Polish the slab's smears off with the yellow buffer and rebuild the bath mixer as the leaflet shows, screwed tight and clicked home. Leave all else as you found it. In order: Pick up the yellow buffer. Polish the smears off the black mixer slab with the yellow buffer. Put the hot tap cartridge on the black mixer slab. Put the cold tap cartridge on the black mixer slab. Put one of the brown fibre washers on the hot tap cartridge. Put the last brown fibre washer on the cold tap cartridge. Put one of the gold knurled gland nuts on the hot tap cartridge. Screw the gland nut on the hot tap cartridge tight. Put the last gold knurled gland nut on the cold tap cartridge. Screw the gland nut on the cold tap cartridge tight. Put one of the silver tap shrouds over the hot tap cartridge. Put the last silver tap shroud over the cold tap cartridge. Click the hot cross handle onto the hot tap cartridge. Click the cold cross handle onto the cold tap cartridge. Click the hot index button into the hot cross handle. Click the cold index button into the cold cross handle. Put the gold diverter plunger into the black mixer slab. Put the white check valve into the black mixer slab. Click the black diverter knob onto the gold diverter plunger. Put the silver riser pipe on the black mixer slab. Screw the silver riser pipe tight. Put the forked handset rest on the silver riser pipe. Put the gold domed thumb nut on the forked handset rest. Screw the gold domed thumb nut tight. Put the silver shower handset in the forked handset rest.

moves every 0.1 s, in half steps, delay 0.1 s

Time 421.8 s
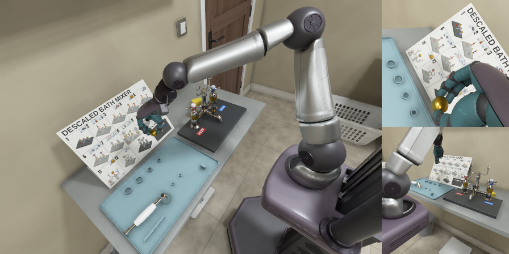C545 R456611362500600500400500501018t515530624i523564625m506562625r490542556l478542551e567542377

R578438624498480499500
R581448624498490499500
R583456625500494500500e577534542
R583466628500494500500e572538541
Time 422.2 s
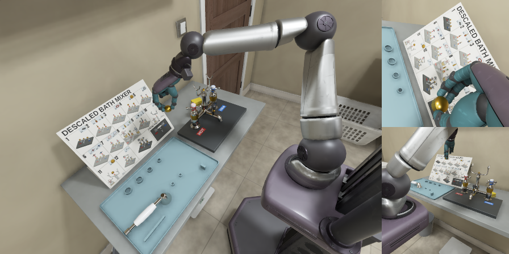C545 R469601382500600500401500489018t515530624i523564625m506562625r490542556l478542551e583548389

R583474628t500513497r500501500e565542540
R585480629500494497500
R583484628501494498500
R583486628501494498500
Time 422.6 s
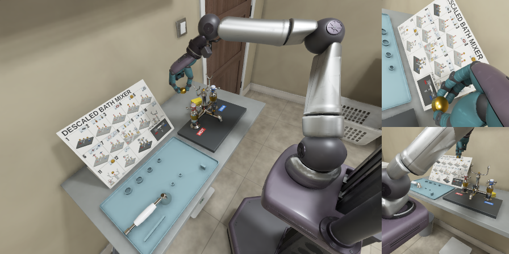C545 R482597404500600500401500486018t515529624i523563625m506562625r490543556l478542551e595555396

R583488628500494500500e536544528
R581498624e529546528
R576514614500496500500e525548530
R558548585501496498500
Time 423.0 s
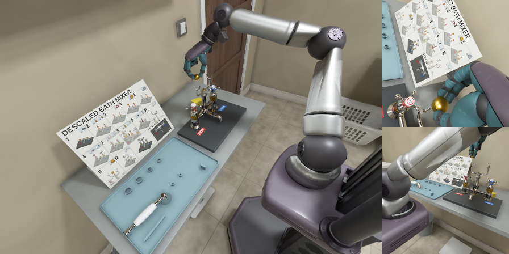C545 R496596426500600500401500483018t515529624i523563625m506562625r490543556l478542551e602562400

R538578555
R519588525
R508578509
R503550500500500500500
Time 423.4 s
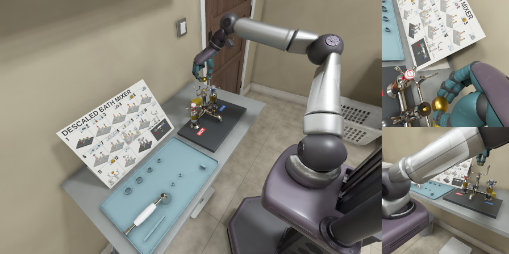C545 R502608436500600500402500481018t515529624i523563625m506562625r490543556l478542551e606569404

hold
hold
hold
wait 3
R498500496
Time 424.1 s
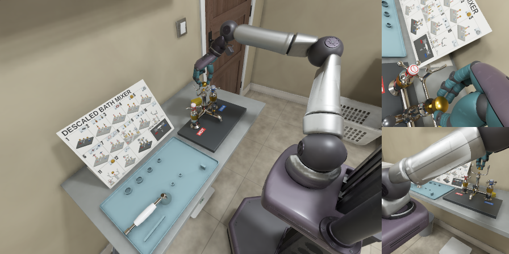C545 R503613436500600500402500481018t515529624i523563625m506562625r490543556l478542551e607572405

hold
hold
hold
hold
R501510496500500503500
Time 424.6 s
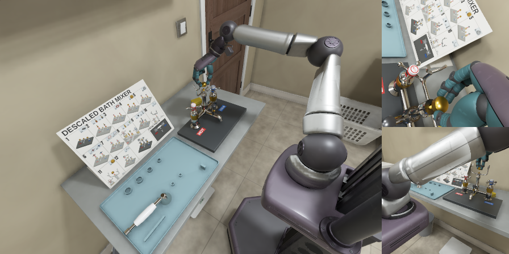C545 R502613436500600500402500481018t515529624i523563625m506562625r490543556l478542551e607572405

R499522494502500504500
R498528496
R500524497e507516508
R500514497
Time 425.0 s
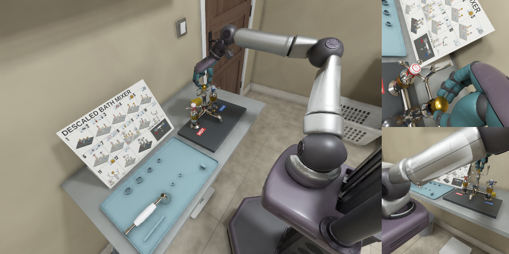C545 R502616435499600501402499481018t515529624i523563625m506562625r490543556l478542551e608573405

hold
hold
hold
R501498498498548499500t501516495i499492497m500492496
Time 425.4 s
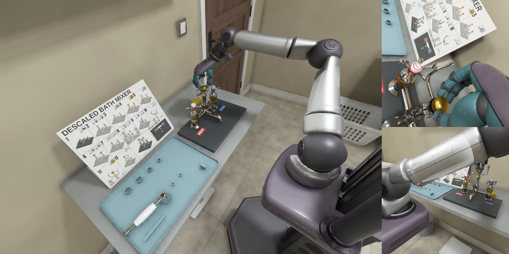C545 R502618435498600501402499481018t514529624i523563625m506562625r490543556l478542551e609574406

R501498496498594496500t502518494i499491497m500491496
R502498494500626497500t502519494
R502498494500632500500e444330357
R501500496500632500500t504518494m500490496
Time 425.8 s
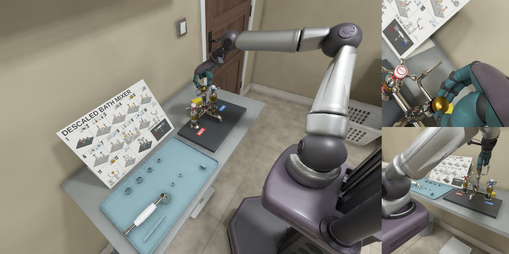C545 R502618435501600500405501532018t513530624i523563625m506562625r490543556l478542551e609559396

R501500496500630500500e378378357
R501498496502630501500
R501496496502630501500e383454422
R501494496504616501500t503511497i499494498m500494497
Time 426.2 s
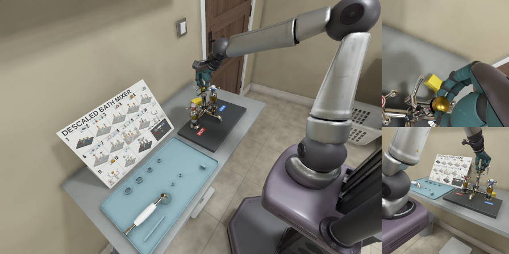C545 R502618435501600499453502588018t513530624i524563625m506562625r490543556l478542551e592537373

R500496497504578501500t500502500i500499500m500499500
Rt499498500i500501500m500502500
R500496497t500496500i500503500m500503500
Ri500503500m500503500
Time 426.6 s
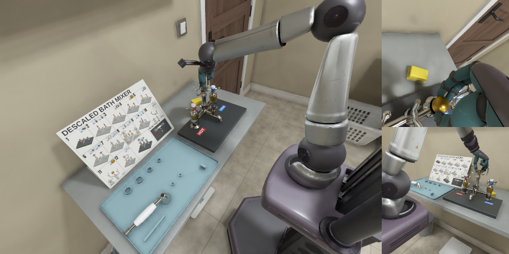C545 R502618435499600500494500600022t512528624i524565625m506565626r490543556l478542551e580535368

hold
hold
Rm500501500r500499502l500499501
R501498498500484497500t501500500r500498503l500498504
R501500498501442496500i500501500m500501500r500497504l501497504e539498502
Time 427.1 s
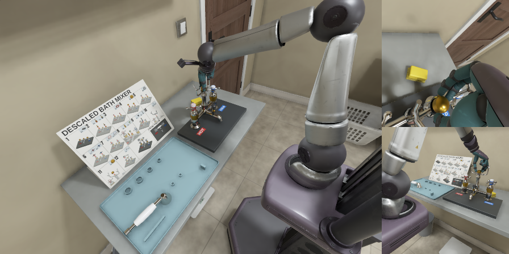C545 R501618435500600500494500600027t513526624i524567625m506567626r490543557l478542551e579535368

R502500497505402494500t501500500r500499506l501499505
R504500498508378493500e594516532
R504500498509372495500r500500504l501500503
R504498498510372497500e629582608
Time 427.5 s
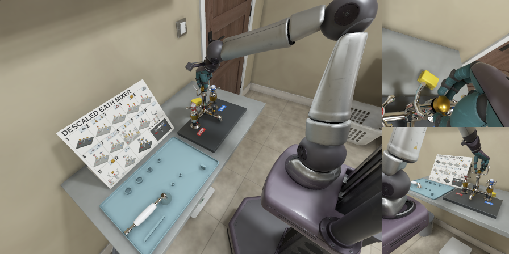C545 R502618435503600502451500587027t514526624i524568625m506568626r490541563l478539557e588535369

R504496501513370500500t501502500i500498500m500497499r500500502l500500502
R507492501512366504500t501504500i500495500m500494499
R509492502512364507500m500495500r500500501l500500501e586688647
R507494501508390506500t500503500i500495500m500498500e546660614
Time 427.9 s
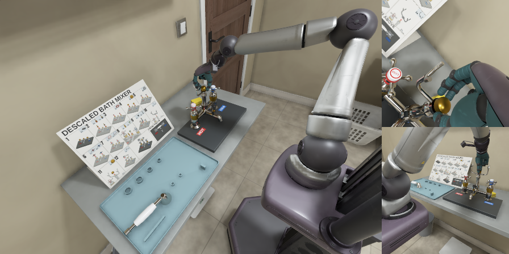C545 R502618435501599510405498530023t515528624i524566625m506565625r490541566l478539559e608552389

R504498501506432505500t500498500i500495500m500501500
Rt500503499i499498499m500497499
Rt501510498i499495498m500494498r500500498l500500498
Rt501511498i499495498r500500497l501500497
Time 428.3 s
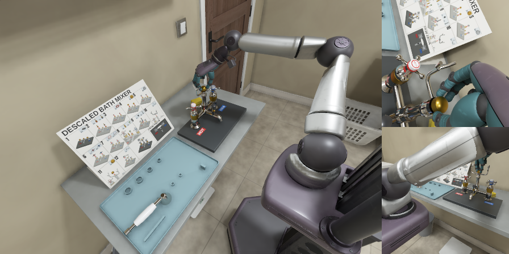C545 R502618435492599513402495482021t515528624i524563626m506565625r490540566l478539559e614572403

Rt500509498r500500497
R501498496498510499500t500511497i499493498m500493498r500500497l501501497
R498498496498546499500t500512496m500493497r500500497
R498498496500584500500t501514496i499491498m500492497r500500497l500501498
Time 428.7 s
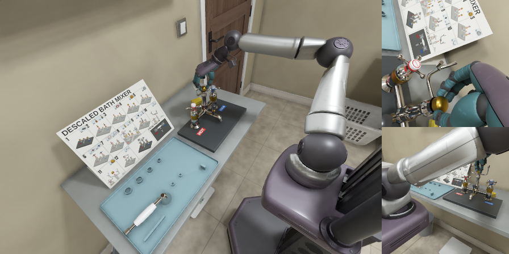C545 R502618435492599513402495482019t515530624i524563625m506563625r490540562l479539556e614572403

R498500493500610500500r500500497l500500498
R498500493502620501500t502515496m499491497l500500498e401326344
R498502496502620501500t503518495i498491497m499490496r500501497l500501498
R498500496502622501500t505519494l500501498
